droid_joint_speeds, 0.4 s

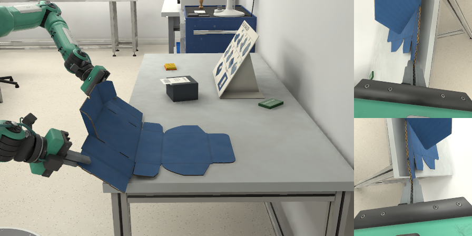R joints 91 78 -122 132 6 -21 3, 511 -256 864, 69 51 -52, 60 0 80, 2. L joints 84 76 -114 133 8 -25 2, 509 235 867, 69 -50 -52, -60 0 -80, 2. Torso joints 572. Base. Camera 750 -1179 1349, 0 93 -37, 100 0 -1

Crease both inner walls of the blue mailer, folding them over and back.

[0.99, -0.29, -0.67, -0.16, 2.02, 0.02, -1.18, 1.00, 1.28, -0.33, -0.98, -0.18, 1.73, 0.11, -0.77, 1.00, 0.002, 0.000, 0.000, 0.000]
